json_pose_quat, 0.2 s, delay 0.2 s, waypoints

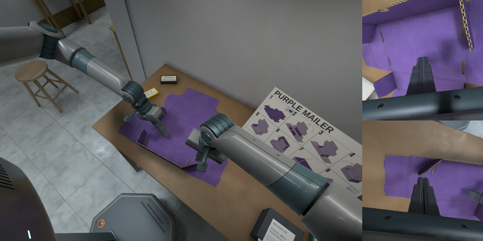R 493 -80 922, -3 14 -99, -27 95 14, 0. L 494 130 837, 13 -47 -87, -23 84 -49, 0. Base. Camera 293 -213 1568, 35 40 -84, 72 -69 -3
{"right": {"position": [0.493, -0.080, 0.922], "rotation": [0.005, 0.136, -0.988, -0.069], "gripper": 0.000}, "left": {"position": [0.494, 0.130, 0.837], "rotation": [0.034, -0.131, 0.958, -0.251], "gripper": 0.000}, "base": [0.000, 0.000, 0.000]}

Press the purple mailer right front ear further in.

{"right": {"position": [0.446, -0.105, 0.866], "rotation": [0.006, 0.135, -0.990, -0.044], "gripper": 0.005}, "left": {"position": [0.493, 0.129, 0.833], "rotation": [0.036, -0.131, 0.957, -0.256]}}
